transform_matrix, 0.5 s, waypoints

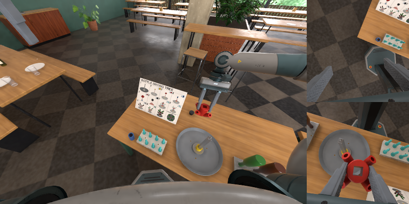R 457 -321 348, -38 15 -91, 36 93 1, 51. L 446 356 724, 0 0 -100, 0 -100 0, 128. Base. Camera 131 -7 821, 64 -4 -77, -7 -100 0
right matrix: -0.850 0.364 -0.381 0.457 0.330 0.931 0.155 -0.321 0.411 0.006 -0.912 0.348; gripper: 0.051
left matrix: 1.000 0.001 -0.002 0.446 0.001 -1.000 0.001 0.356 -0.002 -0.001 -1.000 0.724; gripper: 0.128
base: 0.000 0.000 0.000

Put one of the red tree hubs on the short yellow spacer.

right matrix: -0.849 0.364 -0.382 0.457 0.330 0.932 0.152 -0.320 0.411 0.003 -0.911 0.348; gripper: 0.038
left matrix: 1.000 0.001 -0.001 0.447 0.001 -1.000 0.000 0.357 -0.001 0.000 -1.000 0.724
base: -0.017 0.008 -0.163
